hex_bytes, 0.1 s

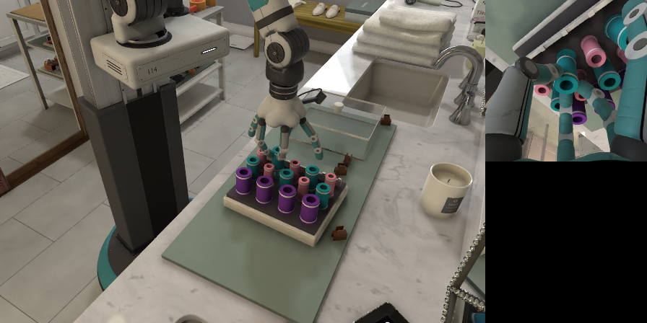R 86 545 727, 0 100 0, -51 0 -86, 24, tips 0 -19 146, 90 -29 144, 12 17 146, -12 16 147, -89 -29 145. Base. Camera 672, 0 62 78, 100 0 0

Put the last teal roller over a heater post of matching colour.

80B7FB83B800800800F1B800800800800800800800800800800800800800800800800800800
